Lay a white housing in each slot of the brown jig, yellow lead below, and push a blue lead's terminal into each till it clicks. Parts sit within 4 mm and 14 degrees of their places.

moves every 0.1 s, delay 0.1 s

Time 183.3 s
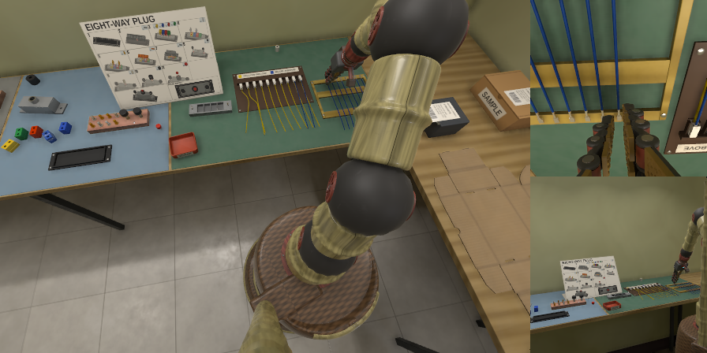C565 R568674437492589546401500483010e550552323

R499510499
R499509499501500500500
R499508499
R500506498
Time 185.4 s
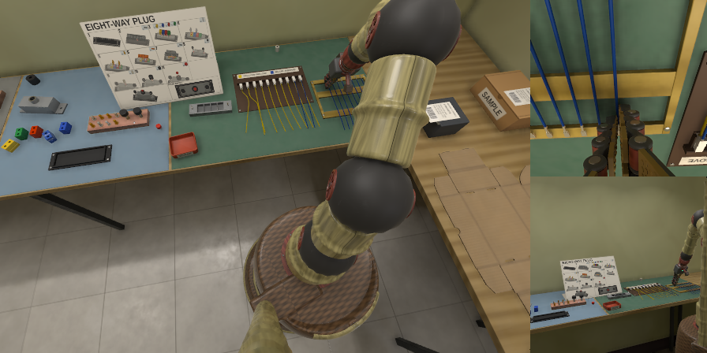C565 R568680437492588546401500483001e551555326

R499463499
R497455498
R492448497
R485450493
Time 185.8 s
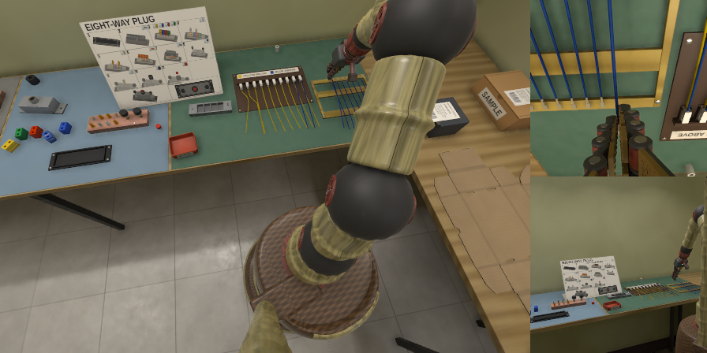C565 R567665437492588546401500483001e549550320

R473457489
R462468486
R454482483500501500500
R451493482
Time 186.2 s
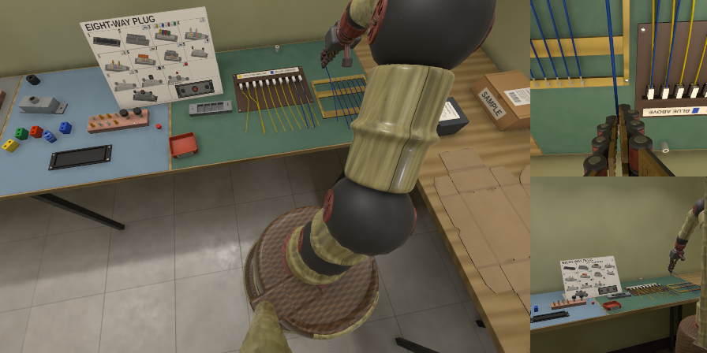C565 R555650433493588547401501484001e543542310

R450504483
R452512486499500501500
R460526492
R471537499
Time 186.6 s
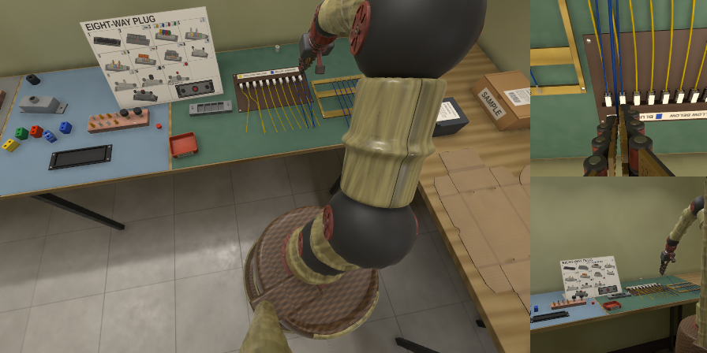C565 R535653428494589546401501485001e537539305

R484543505
R494541509
R499532508
R500523505501500500500
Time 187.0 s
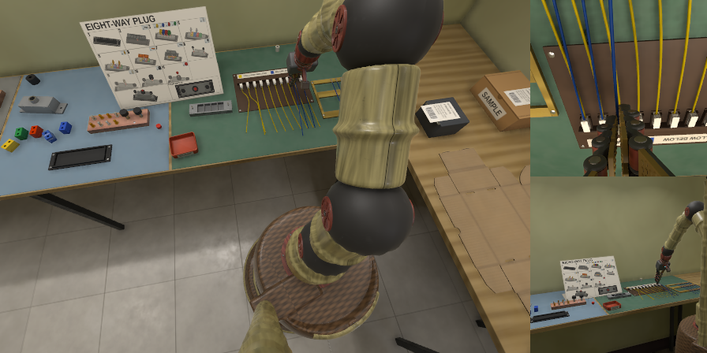C565 R529670430493589545401500485001e534545314

R501515503
R500512502
R500507501
hold
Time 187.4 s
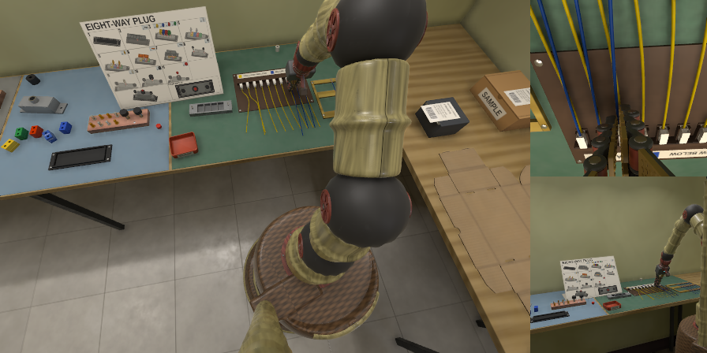C565 R529678432493589546401500485001e534549319

hold
hold
R499498499500501500500
R497499500
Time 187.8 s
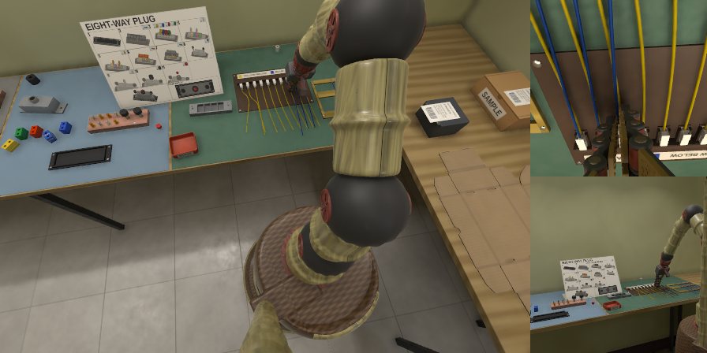C565 R529678432493588546401500485001e534549320

R497500501
R498500502
R500500502
R500499502
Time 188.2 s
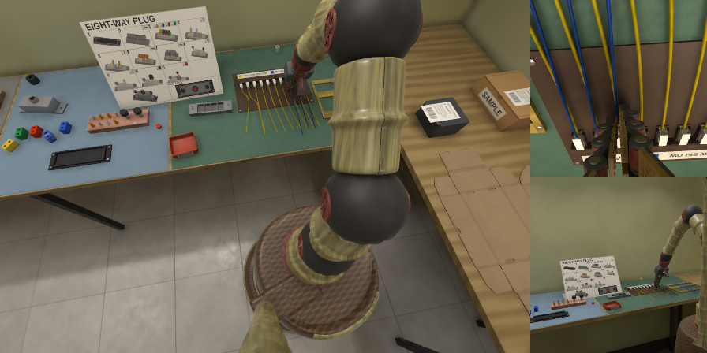C565 R528678433493589546401500485001e534549320

R499499502
R499498503
R499498503
R500498502
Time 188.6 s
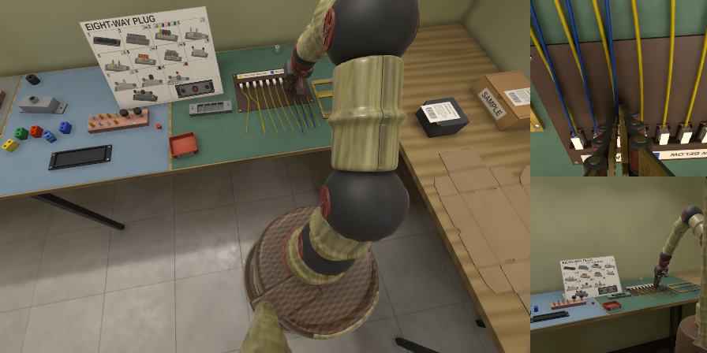C565 R528679434493589546401500486001e534550322

R500498501
hold
hold
hold
R499498502
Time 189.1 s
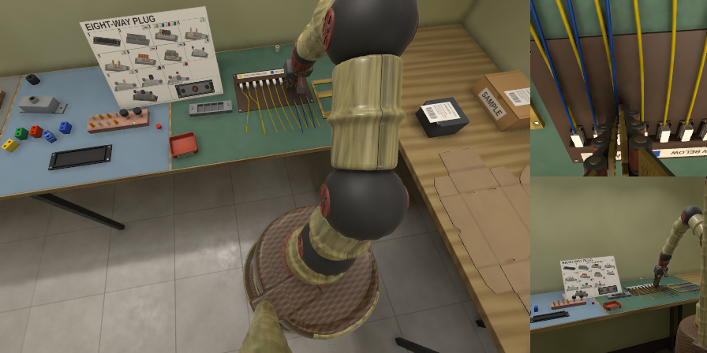C565 R528679435493589546401500486001e534550322

R498498506
R498498508
R498498508
R498497507501500500500
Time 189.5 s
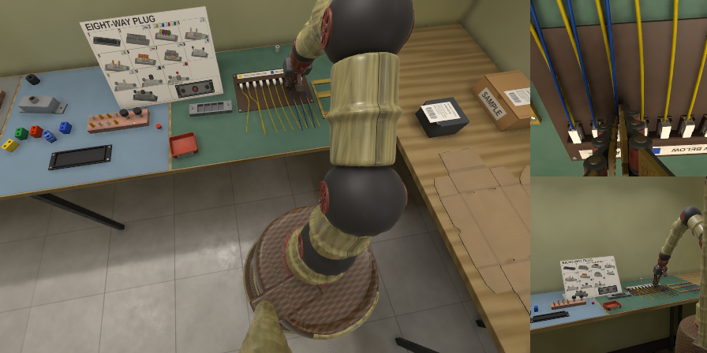C565 R527679437493589546401500485001e533551324

R498496506502500500500
R498496507503500501500
R498495510504500501500
R498495511
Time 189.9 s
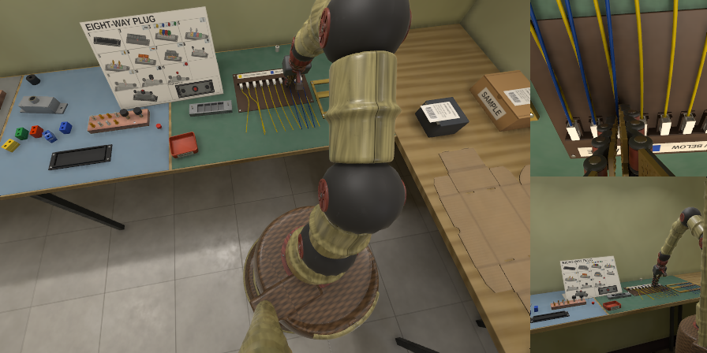C565 R527679440493588546401500486001e533552326

R498495512
R498495512
hold
hold
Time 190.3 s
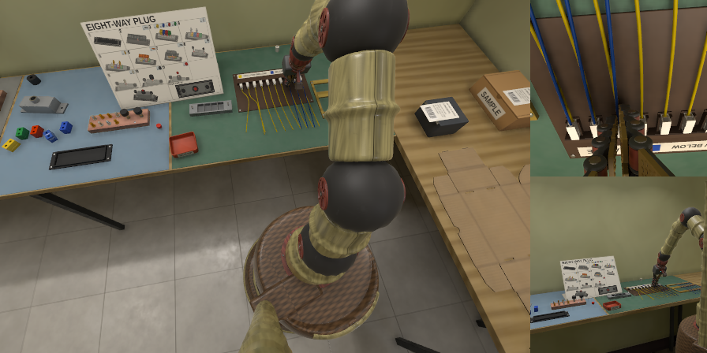C565 R527679441493589546401500486001e533552328

R499496508
R500496505503500500500
R500497501501500500500
R500498499
